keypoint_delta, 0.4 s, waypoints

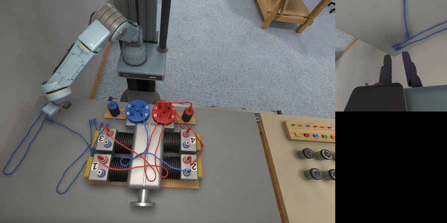R -444 728 386, -35 93 11, -47 -7 -88, 21. Base. Camera 883, 9 88 46, 99 -10 0

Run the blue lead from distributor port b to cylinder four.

R425631479431452531440458527 B500500500
